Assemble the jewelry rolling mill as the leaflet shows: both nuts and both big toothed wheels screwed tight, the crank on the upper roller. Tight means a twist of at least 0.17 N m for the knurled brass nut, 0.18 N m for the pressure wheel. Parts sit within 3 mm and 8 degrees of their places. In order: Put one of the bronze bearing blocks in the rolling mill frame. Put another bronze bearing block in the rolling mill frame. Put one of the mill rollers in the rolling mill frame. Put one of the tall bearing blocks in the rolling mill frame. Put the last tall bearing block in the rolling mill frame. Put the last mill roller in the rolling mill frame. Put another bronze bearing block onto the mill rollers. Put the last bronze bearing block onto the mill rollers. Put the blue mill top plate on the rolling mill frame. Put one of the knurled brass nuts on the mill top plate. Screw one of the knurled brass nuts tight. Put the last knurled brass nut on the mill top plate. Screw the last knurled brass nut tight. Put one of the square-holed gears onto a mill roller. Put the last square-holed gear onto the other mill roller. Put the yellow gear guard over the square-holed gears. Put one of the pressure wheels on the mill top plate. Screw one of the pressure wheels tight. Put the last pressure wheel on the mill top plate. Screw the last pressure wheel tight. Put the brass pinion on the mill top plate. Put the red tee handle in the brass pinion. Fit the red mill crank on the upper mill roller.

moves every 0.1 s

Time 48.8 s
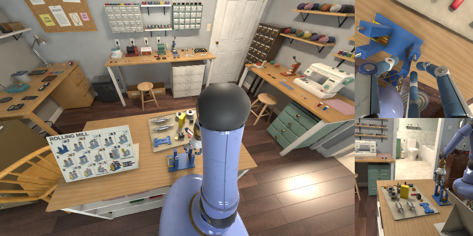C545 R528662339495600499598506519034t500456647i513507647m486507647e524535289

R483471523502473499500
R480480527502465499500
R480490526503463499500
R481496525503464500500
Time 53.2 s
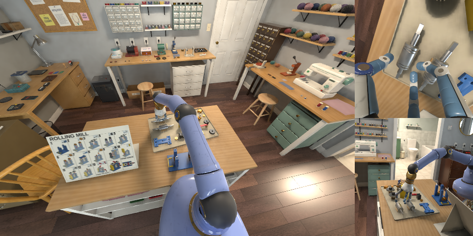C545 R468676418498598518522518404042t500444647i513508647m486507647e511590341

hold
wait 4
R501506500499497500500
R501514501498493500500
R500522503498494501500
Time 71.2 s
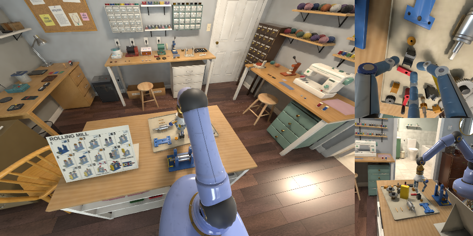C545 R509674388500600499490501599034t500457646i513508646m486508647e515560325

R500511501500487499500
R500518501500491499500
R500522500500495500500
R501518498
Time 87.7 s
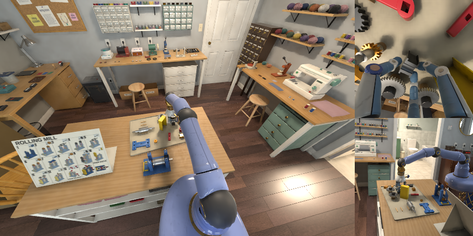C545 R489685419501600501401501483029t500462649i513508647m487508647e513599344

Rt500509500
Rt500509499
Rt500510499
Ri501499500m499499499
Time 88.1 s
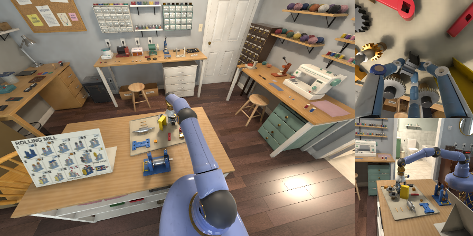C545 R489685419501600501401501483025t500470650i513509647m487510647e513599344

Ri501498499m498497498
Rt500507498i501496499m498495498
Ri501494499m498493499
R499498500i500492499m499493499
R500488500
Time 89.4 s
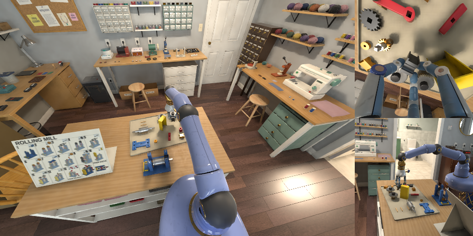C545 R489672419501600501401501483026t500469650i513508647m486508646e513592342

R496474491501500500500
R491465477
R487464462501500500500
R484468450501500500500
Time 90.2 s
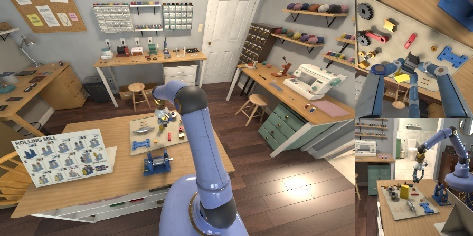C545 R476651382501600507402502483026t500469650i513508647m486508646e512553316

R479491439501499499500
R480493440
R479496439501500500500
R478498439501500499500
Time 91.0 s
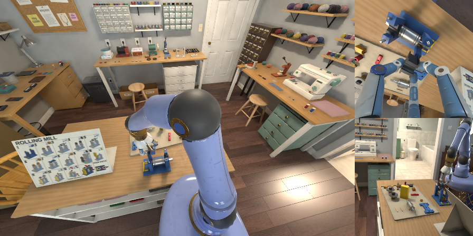C545 R459651332502599512402504481026t500469650i513508647m486508646e510538288

R490513471500500500500
R495508486
hold
hold
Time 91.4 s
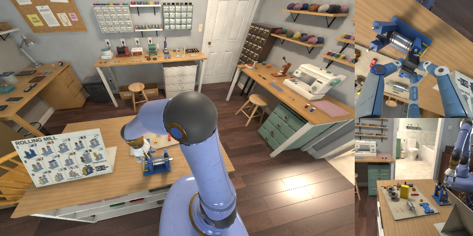C545 R458654326502599512402504481026t500469650i513508647m486508646e508538286

hold
hold
R501500500499500499500
R501502500
R500503500499500500500
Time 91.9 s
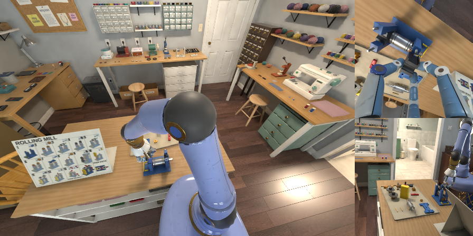C545 R458655326503599511402505481026t500469650i513508647m486508646e508539287

R500504499
R501503498
R501501498
R500501500497500499500
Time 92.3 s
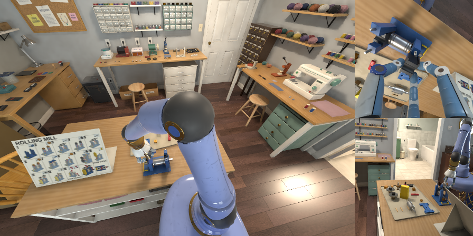C545 R458656326502599510402504481026t500469650i513508647m486508646e507539287

R500502502494500499500
R499504504492500499500
R500504504492500498500
R500502503495500499500
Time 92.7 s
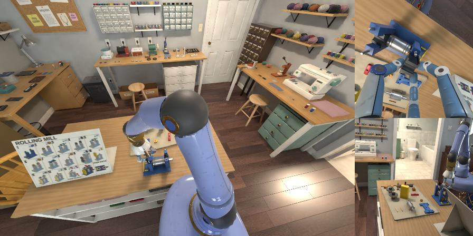C545 R458658327504600502402504481026t500469650i514508647m486508646e505541293

hold
hold
hold
hold
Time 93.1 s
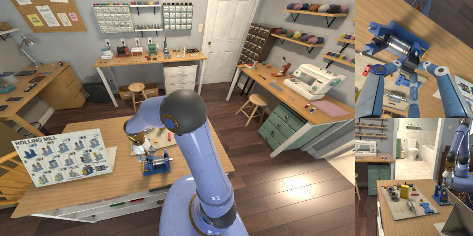C545 R458658327505600499402504481026t500469650i514508647m486508646e505542294

R500510500
R500521500
R500527500
R501527500
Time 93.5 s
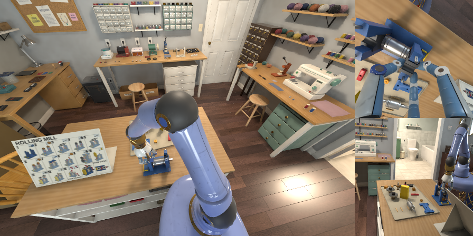C545 R458668327505600498402505481026t500469650i514508647m486508646e502545297

R501521500
R500514499
R500507499i500500499m502500501
Rm504500501
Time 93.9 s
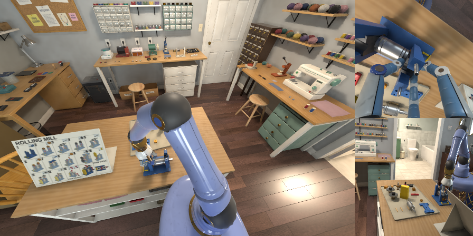C545 R458673327505600499402505481026t500469650i513508647m486508646e498548300

Rm504499500
R500500500
Rt500493500i499496500m502495499
Rt500494499i499495500m500494498
Ri499493500m498493498
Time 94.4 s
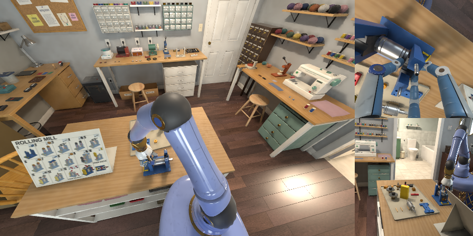C545 R458673327505600499402504481026t500466649i513508647m488508647e499548300

Rt500494499m496495499
Rt500491500m495497499
Rt500490500i500498500m496499500
Rt500491500i500500499m497501500
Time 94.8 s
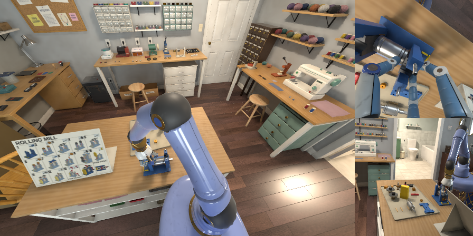C545 R457673327505600499402504481033t500457649i513506647m484506646e499548300

hold
hold
Ri501501500m505501500
Ri501502500m506502500
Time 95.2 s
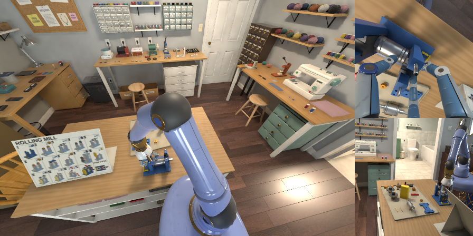C545 R458673327505600499402504481038t500452649i513508647m484508646e499548300

Rm507503500
Ri501500500m504501500
R500500500i501499500m500499500
R499499500i500497500m497497500
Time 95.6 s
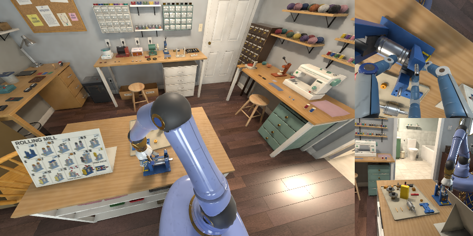C545 R458673327505600499402504481037t500452649i514509647m489509647e499548300

R498496499i500496500
R498486499i499495500
R499476501i499498500
R497469509500497500500i498500500
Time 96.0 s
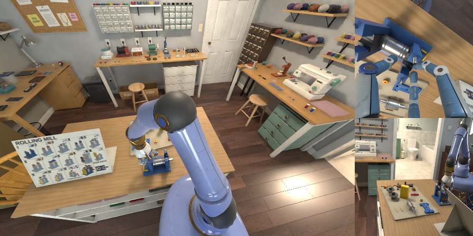C545 R457666327505600499402504480036t500452649i514505647m487508647e501545298

R494469520500492500500t500501499i499502500
R489482534501482500500t500503499i500502500
R485495545502472501500t500504499
R485503547503466501500t500503499e493517525
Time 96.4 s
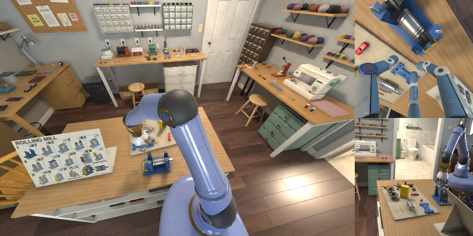C545 R453659340504600501410504457034t500454648i513507647m487507647e503547302

R487506543504465502500t500502499e494517523
R488507539504465501500
R488508538505464500500
R488509536505465500500t500501500
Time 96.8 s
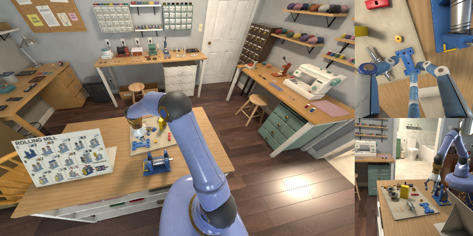C545 R447662358502600507444507417033t500456647i513507647m487507647e500555312

R488510535505465500500
R488512537506464499500
R488514539506465498500
R487517542506466498500
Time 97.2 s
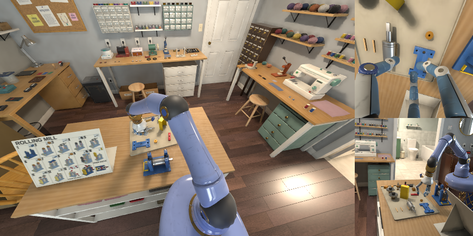C545 R441668376498599514500514401033t500457647i513507647m487507647e499565322

R486521543506468498500
R488523535505477499500
R492521524504487499500
R496513512
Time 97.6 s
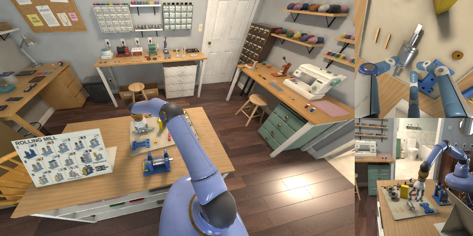C545 R437676390496598518529518406033t500457647i513507647m487507647e496580331

hold
hold
hold
Rt500487500
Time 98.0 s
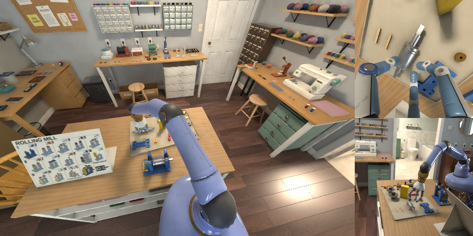C545 R436677390496598519529519406033t500457647i513507647m487507647e496581331

hold
hold
hold
hold
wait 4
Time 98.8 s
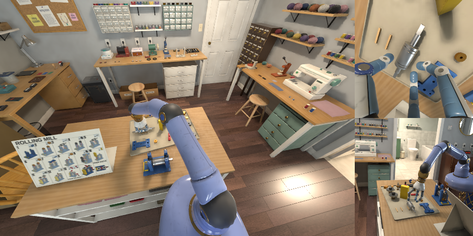C545 R436677390496598519529519406041t500444647i513507647m487507647e496581331

R499508502498499500500
R498517504497499500500
R498523505
R498523504499500500500
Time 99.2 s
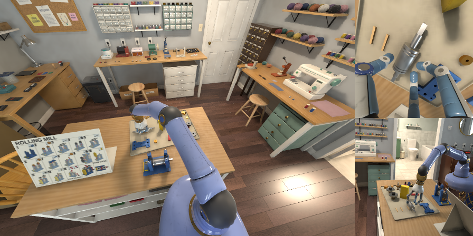C545 R436682391496599516529516406041t500444647i513507647m487507647e495587333

R498519504
R499514504
R500507502
R500501501
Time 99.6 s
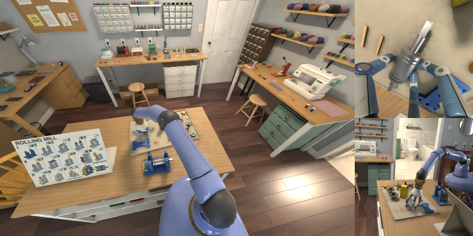C545 R435689393496599515530515406041t500444647i513507647m487507647e493593334

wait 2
Rt500503500i497499500m502499500
Rt500505500i495498500m504498500
Rt500505500
Rt500505500i495497500m505497500
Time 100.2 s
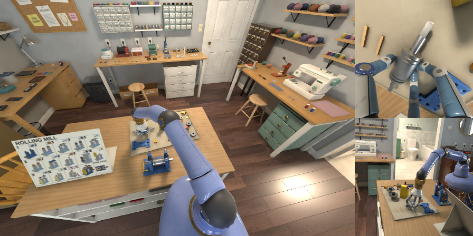C545 R435689393496599515530516406034t500448647i510506647m489506647e493593334

Rt500505500i495497500m505497500
Rt500505500i495496500m505497500
Rt500501500i497497499
Rt500510498i488492491m511492492
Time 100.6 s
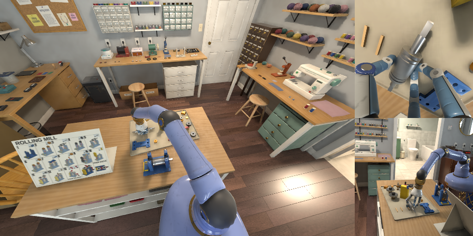C545 R435689393496599515529516406029t500451647i507505648m493505648e493593334

Rt500519496i478486482m521487483
Rt500527494i472482475m528483475
Rm527483476
Rt500527493i472482475m527483476
R500497501
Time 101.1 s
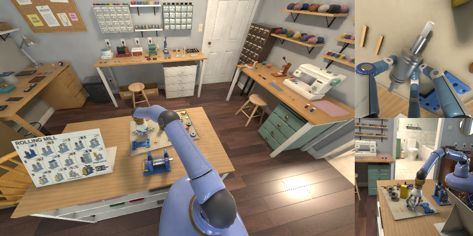C545 R435689393496599515530515406025t500453646i505505647m495505646e493593334

R500487500m527482476
R500475500
R500467499500499500500t500525494i473482476
R500466499
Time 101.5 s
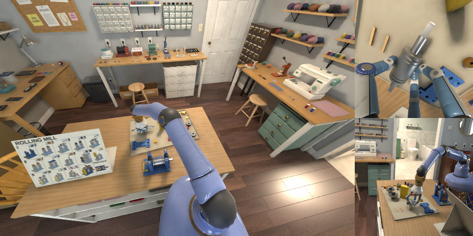C546 R435684392496599515530515406024t500454646i504505646m494505646e494589333

R500477500
hold
hold
hold
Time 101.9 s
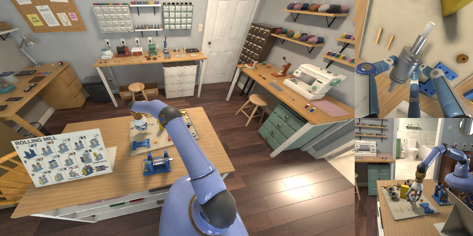C546 R435677392497599514530514406024t500454646i504505646m494505646e495587333

R503489494
R506481489500500500500
R511476480
R516476472
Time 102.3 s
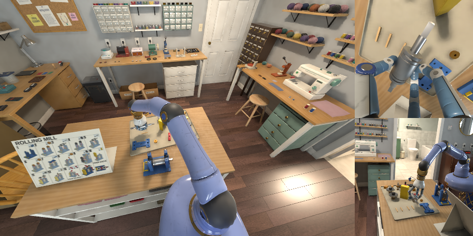C546 R438672388497599514530514406024t500454646i504505646m494505646e498579331

R520476467501501500500
R520478465500502500500
R521480463500502500500
R521481463500502500500
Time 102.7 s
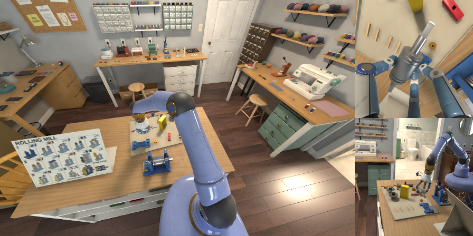C545 R445664375496599514528515405024t500454646i504505646m494505646e506561322

R521482463500502500500
R521483463500502500500
R521484462500502500500
R522484462500502499500
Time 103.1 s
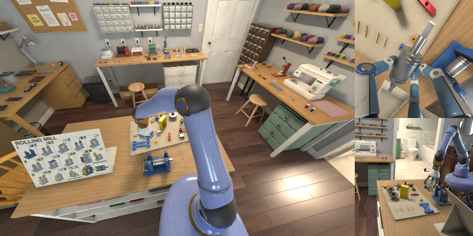C545 R455657358496599515525516404024t500454646i504505646m494505646e513548311

R522485462500502499500
R521486462500502500500
R522488461500502500500
R522489461
